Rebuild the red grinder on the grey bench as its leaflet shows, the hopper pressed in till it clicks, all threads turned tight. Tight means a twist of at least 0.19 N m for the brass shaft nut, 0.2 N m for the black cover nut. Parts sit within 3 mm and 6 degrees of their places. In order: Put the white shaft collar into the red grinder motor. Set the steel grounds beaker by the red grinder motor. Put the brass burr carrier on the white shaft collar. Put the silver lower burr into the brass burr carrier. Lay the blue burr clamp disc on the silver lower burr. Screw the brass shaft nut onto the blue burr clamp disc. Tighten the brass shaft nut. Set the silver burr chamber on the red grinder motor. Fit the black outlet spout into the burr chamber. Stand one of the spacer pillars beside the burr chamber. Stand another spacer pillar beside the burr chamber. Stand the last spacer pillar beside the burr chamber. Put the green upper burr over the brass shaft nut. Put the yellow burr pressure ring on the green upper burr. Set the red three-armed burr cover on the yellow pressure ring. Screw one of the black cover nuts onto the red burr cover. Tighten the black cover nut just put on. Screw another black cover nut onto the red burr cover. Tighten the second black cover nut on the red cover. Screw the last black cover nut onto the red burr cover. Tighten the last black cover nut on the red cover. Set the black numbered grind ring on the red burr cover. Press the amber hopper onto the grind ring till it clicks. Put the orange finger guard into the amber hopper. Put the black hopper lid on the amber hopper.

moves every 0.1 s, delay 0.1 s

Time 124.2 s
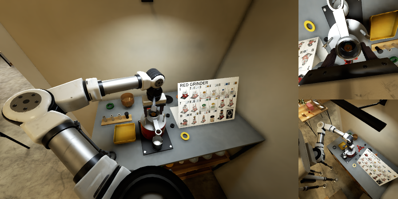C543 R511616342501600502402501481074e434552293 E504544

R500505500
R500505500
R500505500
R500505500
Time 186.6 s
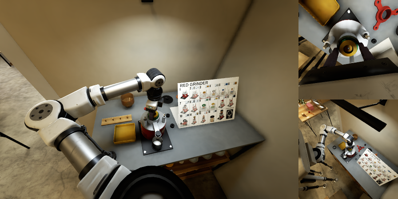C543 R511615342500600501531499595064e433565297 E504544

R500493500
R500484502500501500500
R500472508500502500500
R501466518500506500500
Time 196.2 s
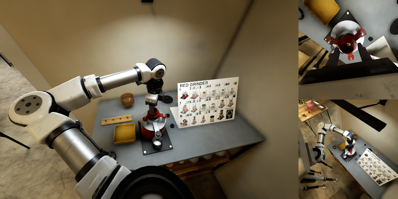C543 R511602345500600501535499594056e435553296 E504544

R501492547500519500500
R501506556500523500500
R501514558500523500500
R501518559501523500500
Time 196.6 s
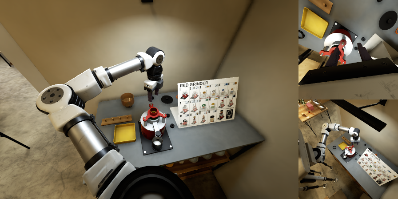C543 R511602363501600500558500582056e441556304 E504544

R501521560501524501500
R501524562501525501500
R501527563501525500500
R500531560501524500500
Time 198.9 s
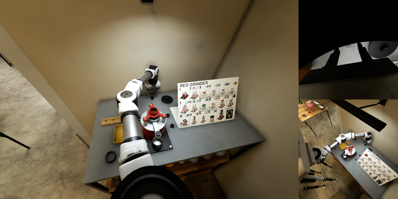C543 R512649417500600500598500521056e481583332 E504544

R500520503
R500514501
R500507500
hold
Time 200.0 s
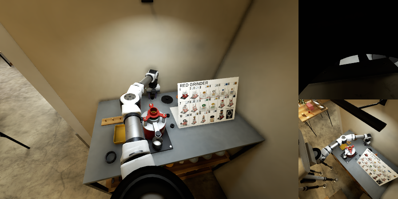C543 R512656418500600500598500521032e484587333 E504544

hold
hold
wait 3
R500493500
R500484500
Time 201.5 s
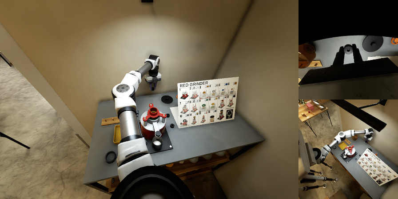C543 R512628415500600500591500542025e478573331 E504544

R498490479500458500500
R498490479500457500500
R498490479499457500500
R499490479499457499500
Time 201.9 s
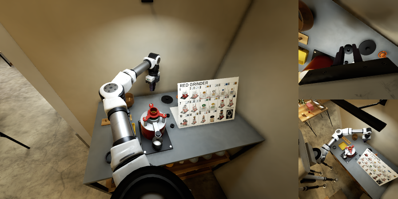C543 R511623406499600501551500586025e468569327 E504544

R499489480500457500500
R499489480500457500500
R499489479500458500500
R498489479500458500500
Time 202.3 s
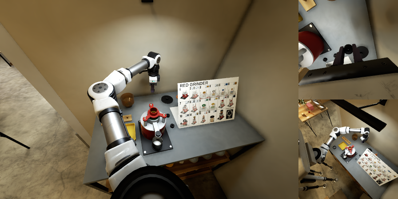C543 R511618397500600500483500599025e459565322 E504544

R498489480500457500500e486495490
R499490480500457500500e487495490
R499490480500457500500e487490488
R499489479500457500500
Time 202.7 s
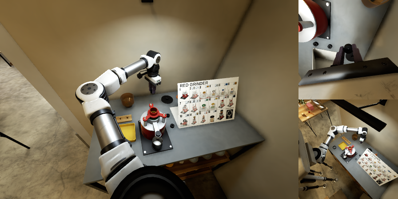C543 R510614388500600500429500570025e454561317 E504544

R498489479500457500500
R498489480500457500500
R499489480500457499500
R499489480500457499500
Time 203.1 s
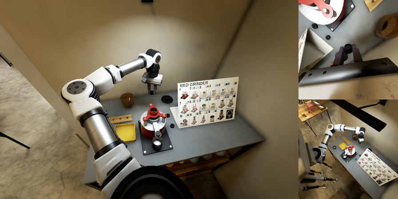C543 R510609380500600500402500522025e450557313 E504544

R498490479499457500500
R498489479499458500500
R499489480500458500500
R499489480500457500500e491491486
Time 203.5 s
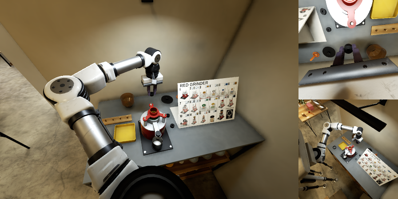C543 R509605372500600500408501461025e446550307 E504544

R499490480500457500500e490498488
R498490480500458500500e491496488
R498490481499460500500e492500491
R499491482499464500500e493499491
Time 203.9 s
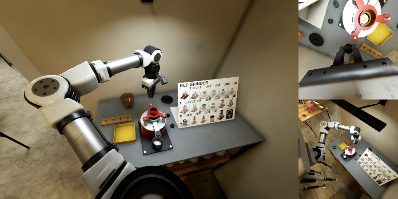C543 R508600362500600501455501411025e441547300 E504544

R499498486500471500500e495497492
R499505490500478500500
R500513494500487500500
R500517498500494500500
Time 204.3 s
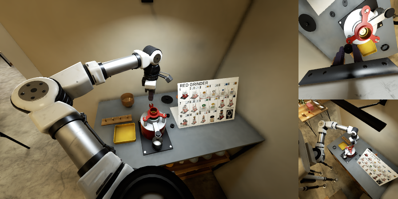C543 R508600357500600501492501400025e439546297 E504544

R500513500
R500507500
hold
hold
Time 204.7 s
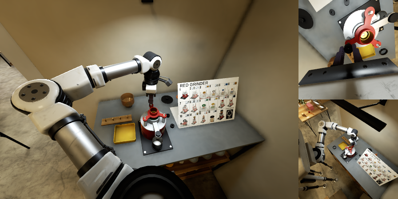C543 R508605356500600501495501400025e439547297 E504544

R500500500
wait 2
R501501500
R502503499
R502504499
R502504500
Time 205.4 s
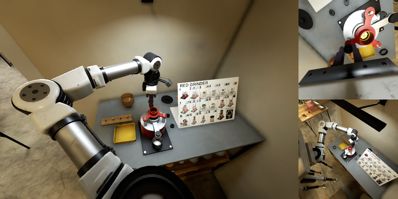C543 R508606356500600501495501400025e439548298 E504544

R501504500
R500505500
R500505500
R500505500
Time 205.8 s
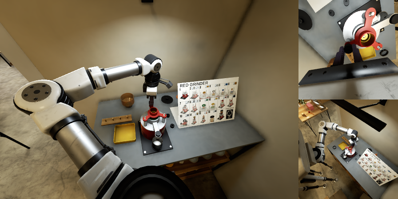C543 R509608356500600501495501400025e439548298 E504544

R500505500
R500505500
R500500500
hold
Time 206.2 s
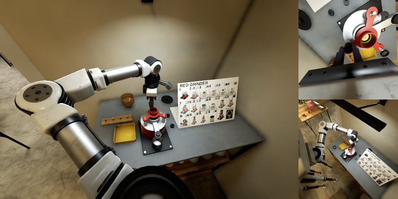C543 R509609356500600501495501400025e439549298 E504544

hold
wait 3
R500500500500502500506
R501500500500512500500
R501500499500524500500
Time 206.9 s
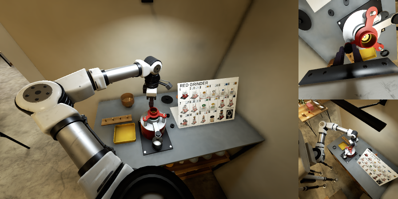C543 R509609356500600501492501400025e439549298 E504544

R501500499500538500500
R500500499500548500500
R500500499500553500500
R500500499500554500500
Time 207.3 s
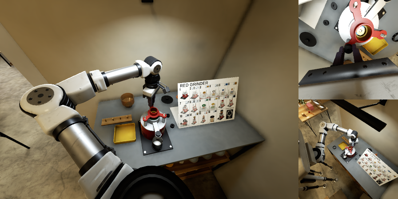C543 R509609356500600501438501421025e438554299 E504544

R500500499500554500500e498517504
R501500500500554500500
R501500500500554500500
R501500500500554500500
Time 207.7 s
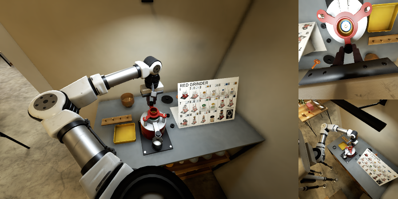C543 R508609356500600501402500478025e437559300 E504544

R501500500500554500500
R501500500500554500500
R501500500500554500500
R501500501500554500500e500503501
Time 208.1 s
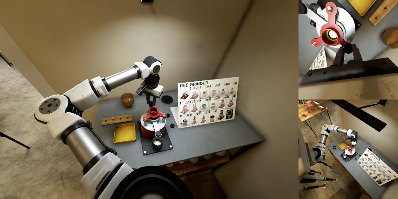C543 R508609356500600501421499562025e437565302 E504544

R501500501500554500500e501496500
R502500501500554500500
R502500501500554500500
R502500501500554499500e501505502
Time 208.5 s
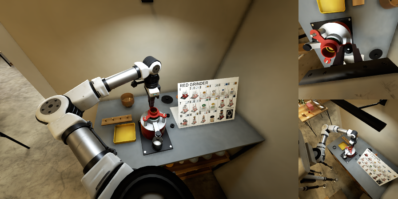C543 R508609356500600501479499598025e437565302 E504544

R502500500500553499500e502493500
R502500500500553500500
R503500500499554500500
R503500500499554500500
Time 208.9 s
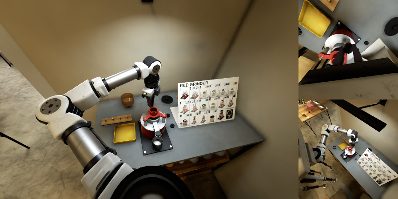C543 R508609356500600501562499579025e437565302 E504544

R503500500500554499500e501495500
R503500500500554499500
R503500499500554500500
R503500499499554500500
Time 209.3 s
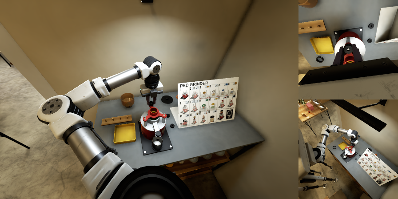C543 R508609357500600501599500512025e437566303 E504544

R503500499499554500500
R503500499500550500500
R502500499500532499500
R502500499500513499500
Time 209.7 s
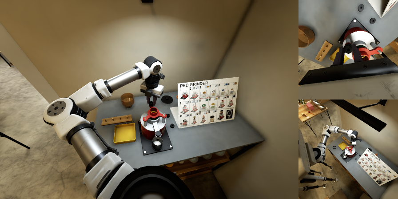C543 R508609357500600501582501442025e438569304 E504544

hold
hold
R500500500500500500500
hold
hold
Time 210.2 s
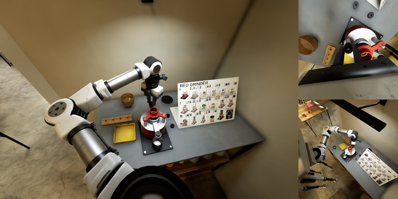C543 R508609357500600501578501438025e437570304 E504544

hold
R501500500500499500512
R502500499500498500500
R501500499500496499500
R500500499500494499500
R499500499500485500500
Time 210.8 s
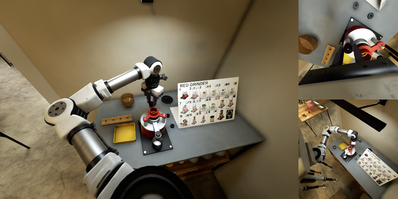C543 R508609356501600501581500441037e437570303 E504544

R499500500500475500500
R500500500500461500500e500478495
R500500500500450500500e500471493
R499500500500445500500
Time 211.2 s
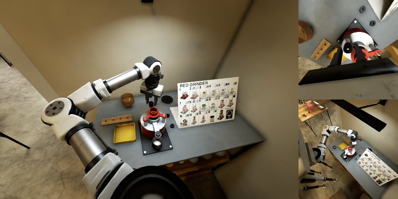C543 R508609356500600501598500481037e437562301 E504544

R500500500500444500500
R500500500500444500500
R500500500500444499500
R499500500500444499500e500493497
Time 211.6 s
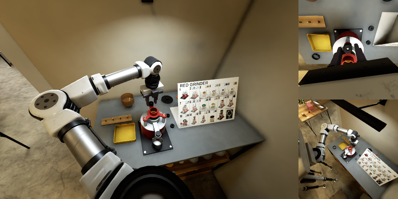C543 R508609356500600501581500559037e437556300 E504544

R499499500500443500500
R500500500500443500500
R500500500500444500500
R500500500500444500500
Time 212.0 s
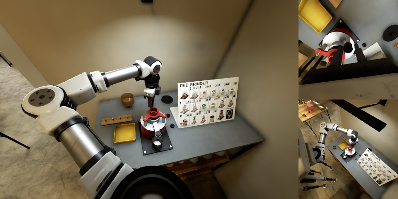C543 R508609356500600501511499599037e438551299 E504544

R500500500500444500500e502489497
R500500500500444499500e501495498
R500500500500444500500e498505501
R500500500500444500500e499503501
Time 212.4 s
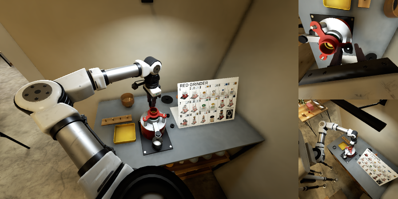C543 R508609356500600501435500576037e439549298 E504544

R500500500500444500500e500498499
R500500500500444500500e500501500
R500499500500444500500e501499500
R500500500500444500500e499504501
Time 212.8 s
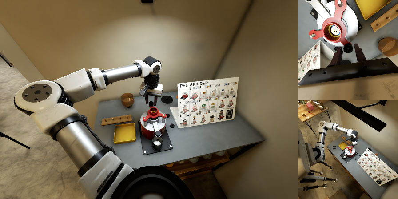C543 R508609356500600501400500504037e439549298 E504544

R500500500500443500500e500502501
R500500500500444500500e501498500
R500500500500444500500e500502501
R500500500500444500500
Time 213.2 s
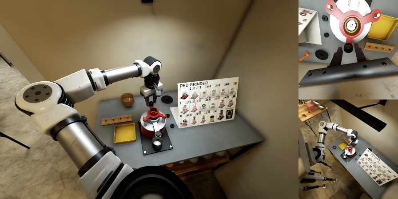C543 R508609356500600501429501430037e439549298 E504544

R500501500500444500500e500500500
R500500500500444500500e500502501
R500500500500447500500
R500500500500466500500
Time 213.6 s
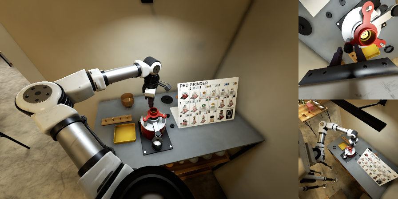C543 R508609356501600501493501400037e438549298 E504544

hold
hold
hold
R500500500500500500485
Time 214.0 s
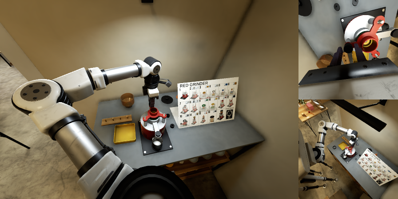C543 R508610356500600501523501403037e439547298 E504544

R500500500500501500500
R500500500500503500500
R500500500500506500500
R500500500500514500500
R500500500500525500500
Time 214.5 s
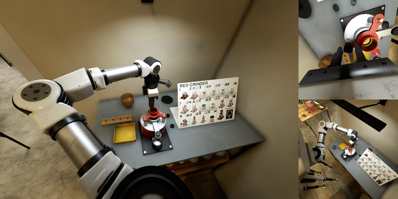C543 R508610356500600501516501401037e439548298 E504544

R500500500500539500500e497515504
R500500500500550500500
R501500500500555500500
R501500500500556500495
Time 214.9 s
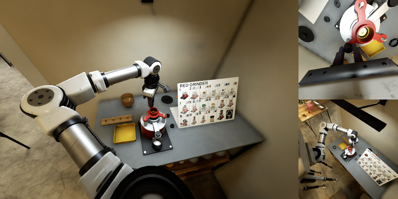C543 R508610356501600501448501415026e438554299 E504544

R501500500500556500500
R501500500500556500500
R501500500500556500500e499516504
R501500500500556500500
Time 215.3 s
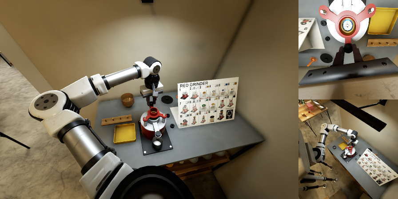C543 R508609356500600501402500480026e437560301 E504544

R501500500500556500500
R501500500500556500500
R501500500500557499500
R501500500500557499500
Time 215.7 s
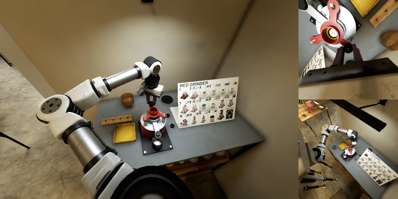C543 R508609356500600501418500558026e437565302 E504544

R501500500500556500500e500498500
R501500500500556500500
R501500500500556500500
R501500500500556500500
